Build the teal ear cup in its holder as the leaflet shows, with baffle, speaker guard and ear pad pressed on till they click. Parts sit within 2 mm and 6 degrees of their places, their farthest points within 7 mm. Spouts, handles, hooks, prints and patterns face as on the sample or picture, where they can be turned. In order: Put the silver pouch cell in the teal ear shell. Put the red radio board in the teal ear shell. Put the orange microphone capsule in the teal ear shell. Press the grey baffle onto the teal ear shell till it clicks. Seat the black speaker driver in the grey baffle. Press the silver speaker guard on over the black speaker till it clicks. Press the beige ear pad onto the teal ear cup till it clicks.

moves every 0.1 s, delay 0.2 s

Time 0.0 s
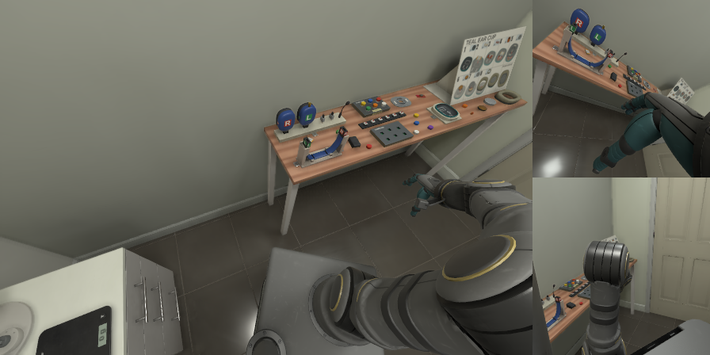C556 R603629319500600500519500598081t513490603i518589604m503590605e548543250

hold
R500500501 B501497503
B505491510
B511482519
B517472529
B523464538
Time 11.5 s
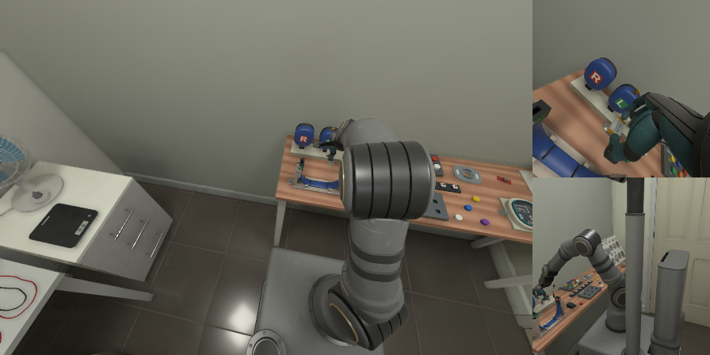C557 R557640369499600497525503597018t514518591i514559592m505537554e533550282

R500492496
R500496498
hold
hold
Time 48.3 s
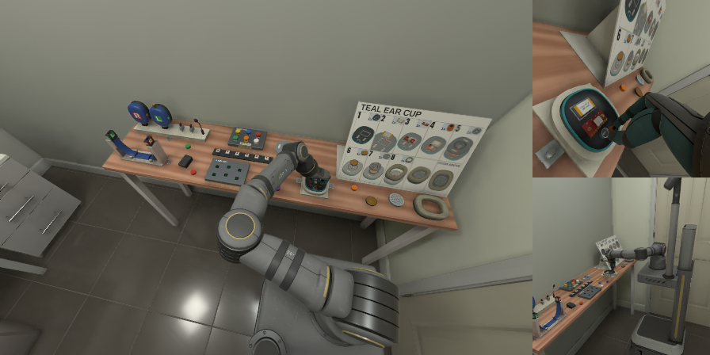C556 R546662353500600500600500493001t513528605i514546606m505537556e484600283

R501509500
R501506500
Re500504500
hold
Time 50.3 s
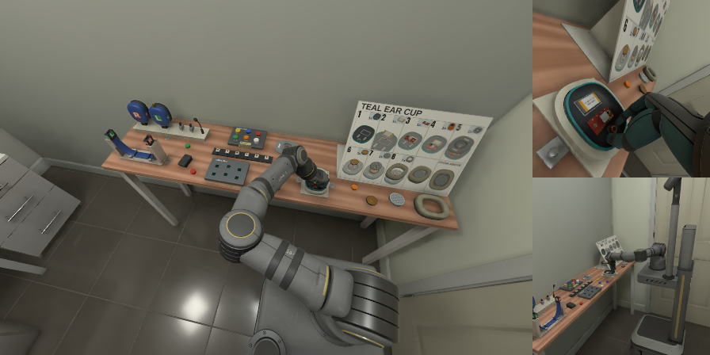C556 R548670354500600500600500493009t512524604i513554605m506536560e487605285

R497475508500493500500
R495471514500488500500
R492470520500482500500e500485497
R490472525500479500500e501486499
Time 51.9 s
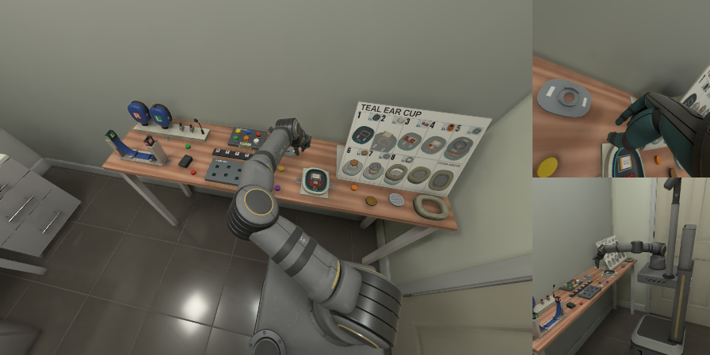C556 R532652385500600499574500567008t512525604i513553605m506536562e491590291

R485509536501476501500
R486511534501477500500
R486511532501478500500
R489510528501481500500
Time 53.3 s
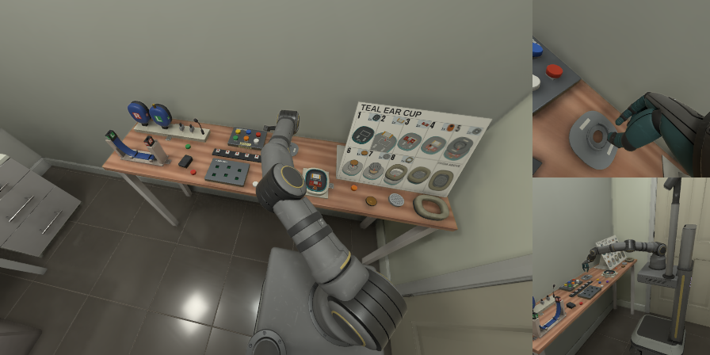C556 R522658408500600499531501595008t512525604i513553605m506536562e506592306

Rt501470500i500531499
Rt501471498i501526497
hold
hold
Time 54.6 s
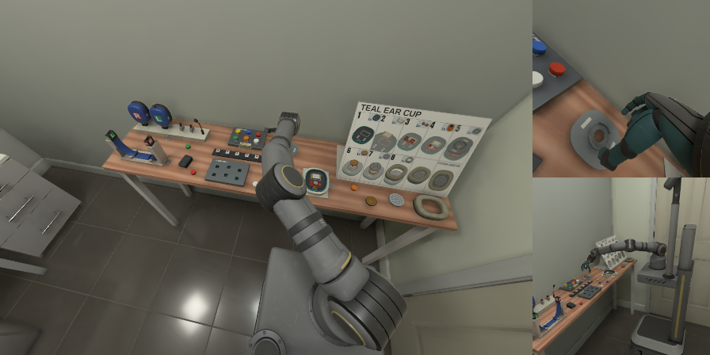C556 R522659407500600500528500596040t513503600i513575600m506536562e506592306

R501504499500496500500t500506498i501492498m500500499
R501504500500496500500t501522494i502479496m500500497
R501505500500496501500t499500497i499501498m501500500
R502505500500496501500t500503500i500497497m501500500
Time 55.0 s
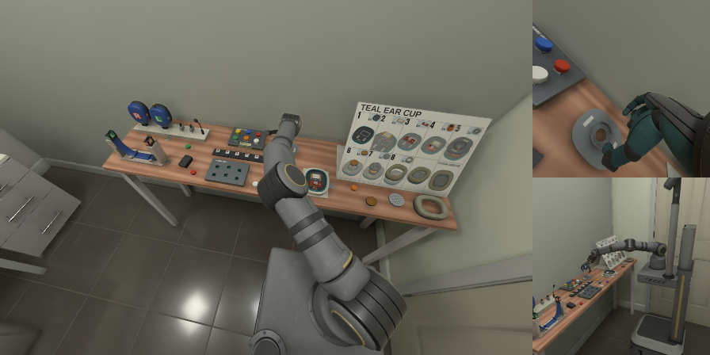C556 R522661407500600500524500597034t513507596i513571596m505536562e507591307

R502506499500496500500t500493497i499506496m500500502
R501507499500496500500t500494497i500506498
R501508499500497500500t499492498i499508500
R501509500500497500500t499494500
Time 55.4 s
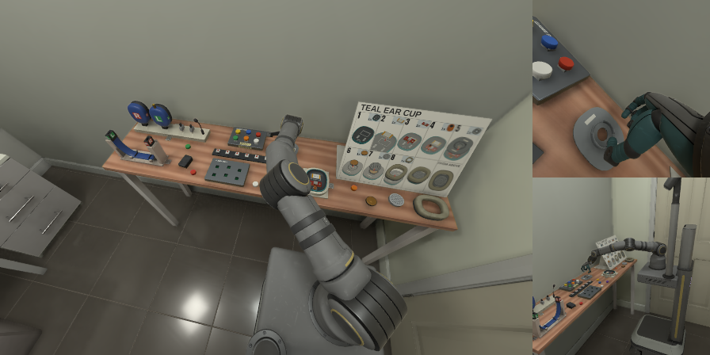C556 R522663407500600500520500598023t513514595i513564594m506536561e509590308

R501510500
R501510500500498500500
R501511499
R501511500
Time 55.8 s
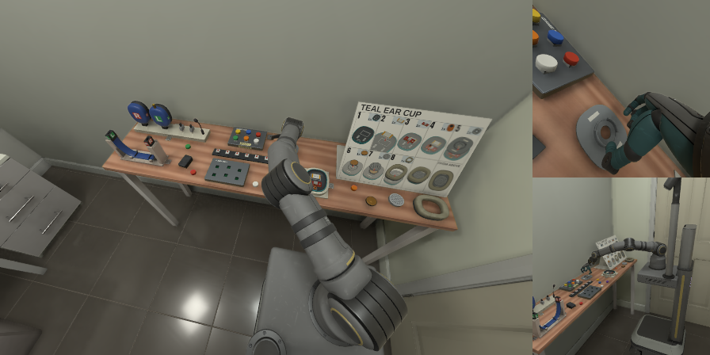C556 R522665407500600500516500599034t513508593i513572594m505536562e510591308

R501511500
R501511500
R501511500
R501511500
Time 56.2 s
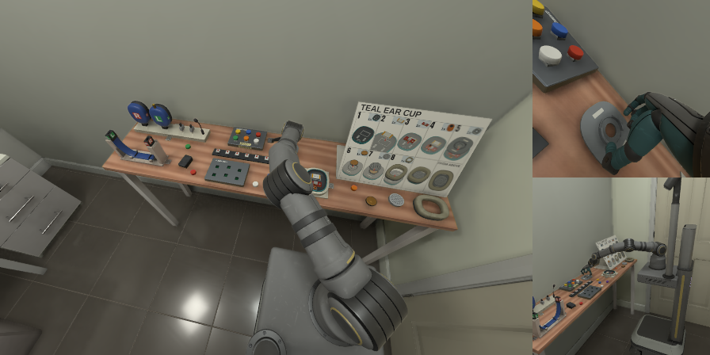C556 R522669407500600500515500599035t512507593i512572594m505537562e510593309

R500510500
R500507500e499507501
Re499504500
Rt501499500
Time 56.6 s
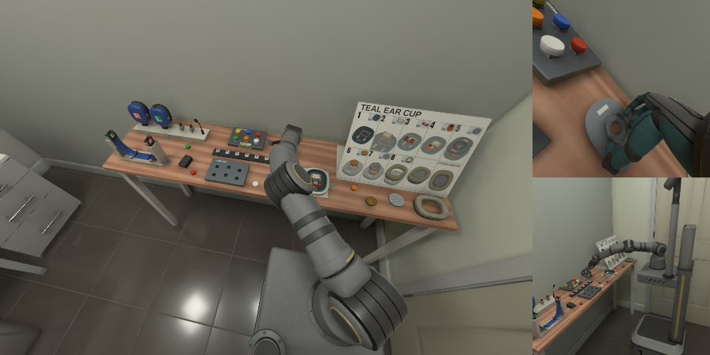C556 R522673407500600500515500599035t512507593i512572594m505537562e511595310

R501503499t502499501
hold
hold
hold
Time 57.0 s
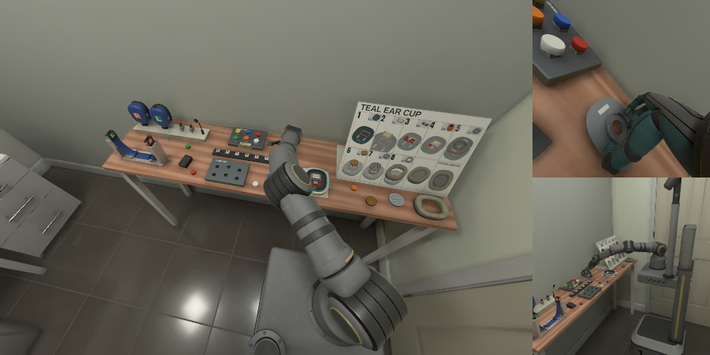C556 R522673408500600500515500599035t513507593i512572594m505537562e510595310

Rt500505498i500495498
R501504499
Rt500505498i501495498
R501503500t500503499i500502501
Rt500504499i500499500
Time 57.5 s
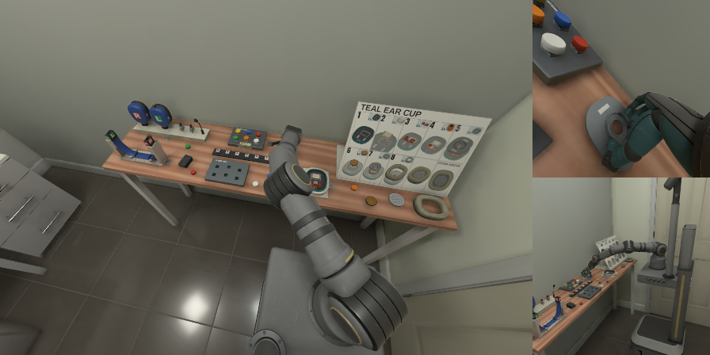C556 R522674407500600500515500599030t513510591i513569592m505537562e510595310

Rt500509499i501493499m500500498
Rt501513497i502488497m500500497
Rt501513497i502487497
Rt501513497m500500497
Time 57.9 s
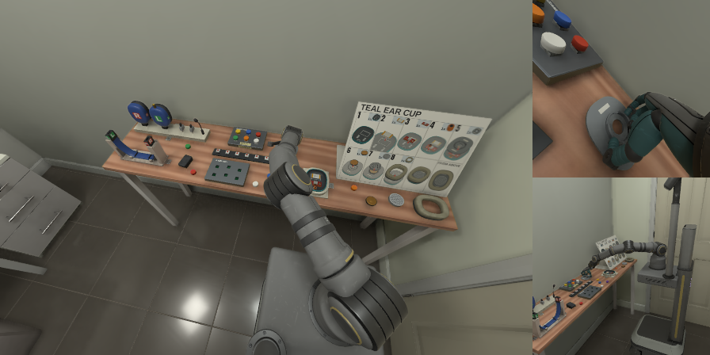C556 R522674408500600501515499599027t513513590i513568591m505537561e510595310

R501500499m500500497
R501495499
R501488499m500500497
R503479496500504500500
R505473491500509500500
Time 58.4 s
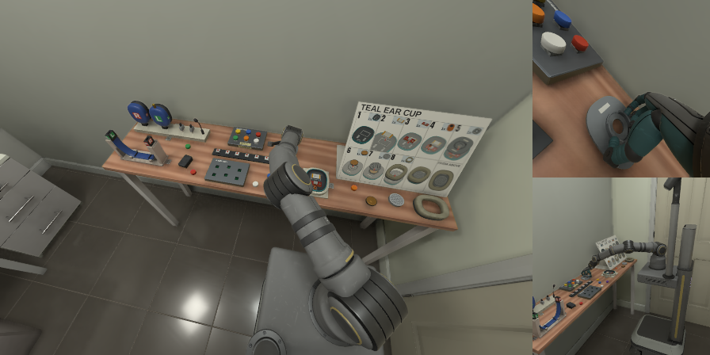C556 R522674407500600500515500599026t513514591i513568591m505537557e510595310

R508471486500515500500m500500498
R510471483500520500500
R512473481500523500500
R513474480500524500500m500501499e476500480
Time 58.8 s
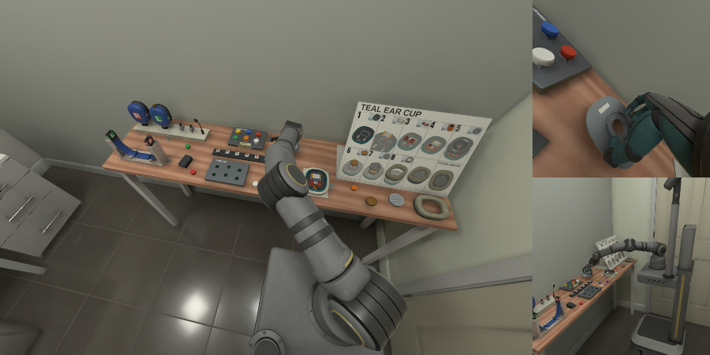C556 R523667405500600500523500597026t513514591i513568591m505537555e507591307

R513474479500524500500e478502481
R513476478500524500500
R514479477500524500500
R515483476500524500500
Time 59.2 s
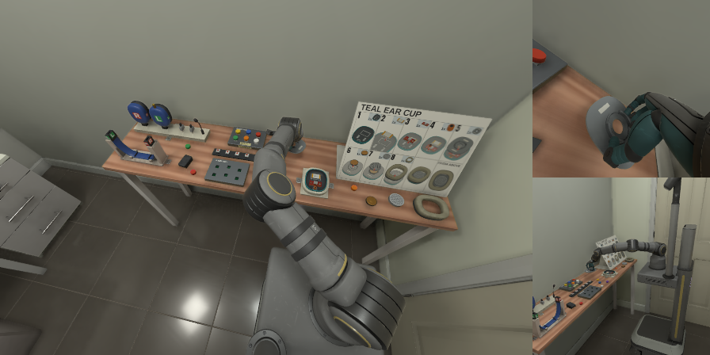C556 R527657398500600500550500587026t513514591i513568591m505537553e500590301

R516488474500524500500
R516493472499524500500
R517496471499524500500
R518498470499524500500
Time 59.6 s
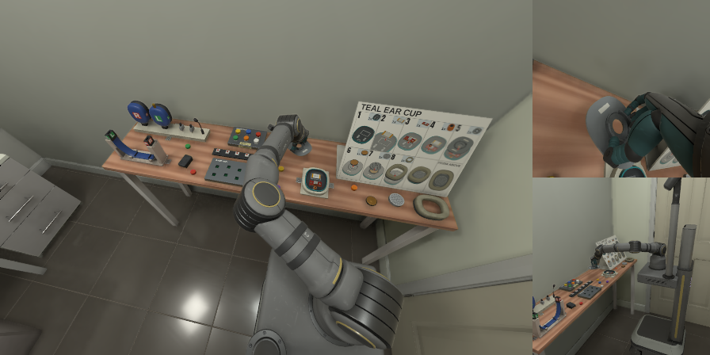C556 R533655392500600501571500570026t513514591i513568591m505538553e497593297

R518499470500524500500
R519500470500524499500e491511492
R518501470499524499500e492511492
R518502470499524500500e494511495
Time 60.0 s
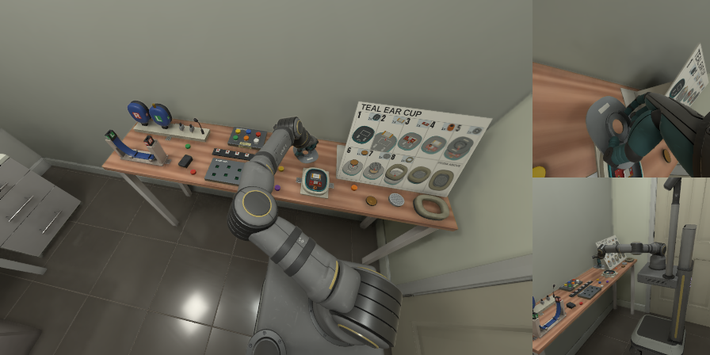C556 R538654383499600501586500551026t513514591i513568591m505538553e493595293

R517504471499524500500
R517506471500524500500
R516508473500522500500
R515509475500520500500
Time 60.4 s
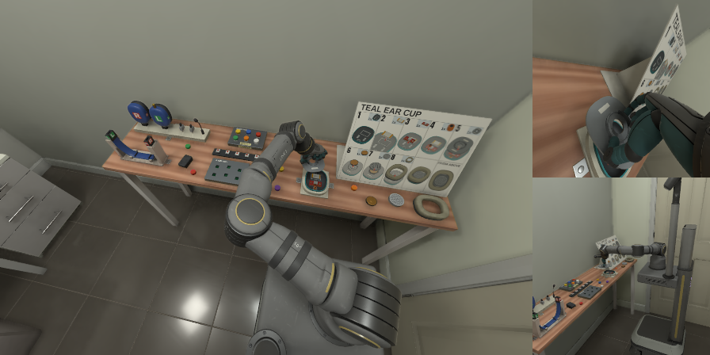C556 R543652370500600500597500523026t513514591i513568591m505538553e489595290

R513508480500517500500
R510506485499513500500
R506504492
hold
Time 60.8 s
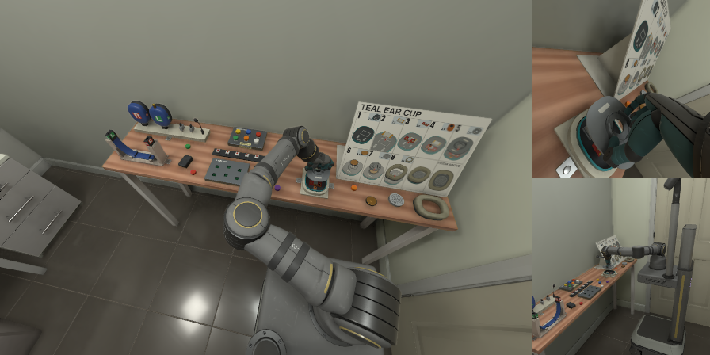C556 R547655363500600501600500501026t513514591i513568591m505538553e488598289

R502500499500501500500
hold
hold
hold
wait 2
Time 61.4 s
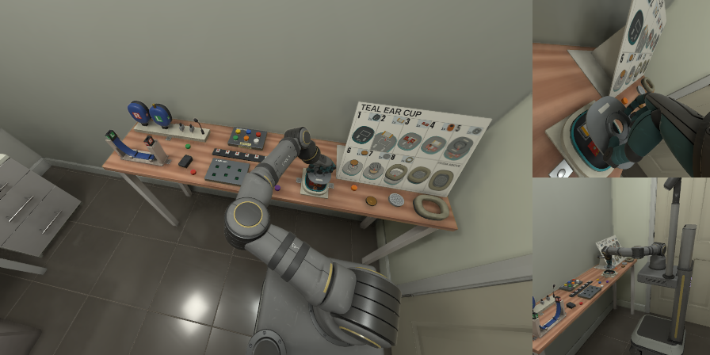C556 R548655361500600500600500496026t513514591i513568591m505538553e488598289

hold
Rt502512497m500500499
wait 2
R500509500500501500500
R499518500
R499526500
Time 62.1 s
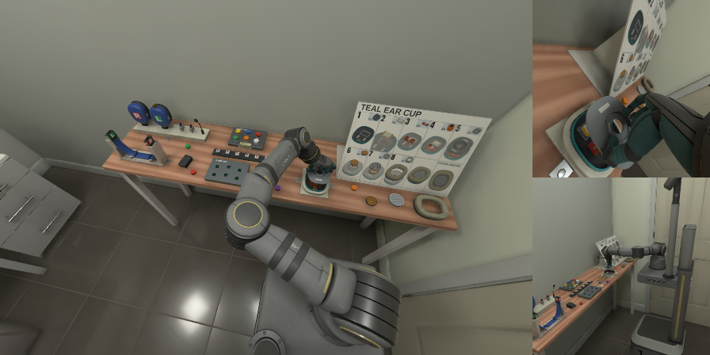C556 R548656361500600500600500496026t514514591i513568591m505538552e488598289

R499528500e500517502
R500524499
R500518499
R501513500
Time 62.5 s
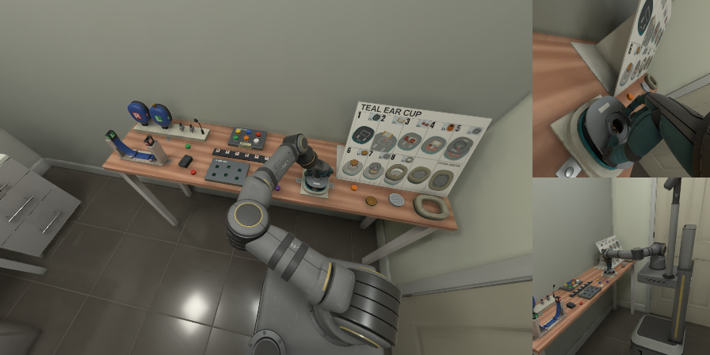C556 R547662361500600500600500495026t514514591i513568591m505538552e488602290

R501511500
R501510500
R501511500
R501514500
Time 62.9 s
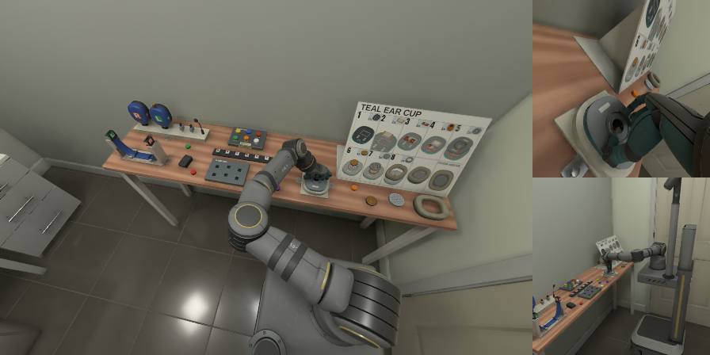C556 R547668361501600500600500495026t514514590i513568591m505538552e488605290

R501516500
hold
R502516500
hold
